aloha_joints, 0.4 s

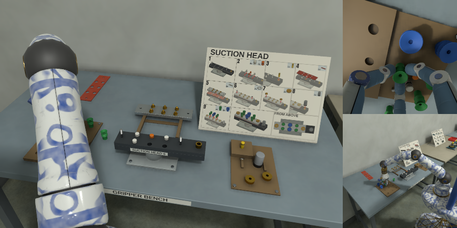R joints -18 50 8 69 -8 61 52, 598 219 887, 0 0 -100, 91 -42 0, 20, tips 0 -17 148, 16 9 148, -16 9 148. Torso joints 515. Base. Camera -140 -131 1494, 81 -1 -59, -1 -100 1
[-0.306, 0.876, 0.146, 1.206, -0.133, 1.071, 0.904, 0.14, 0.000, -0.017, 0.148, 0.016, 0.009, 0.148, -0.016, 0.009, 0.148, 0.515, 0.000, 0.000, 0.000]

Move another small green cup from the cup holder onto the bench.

[-0.304, 0.855, 0.147, 1.198, -0.129, 1.100, 0.899, 0.02, 0.000, -0.004, 0.140, -0.002, -0.001, 0.137, 0.002, 0.000, 0.137, 0.515, 0.000, 0.000, 0.000]
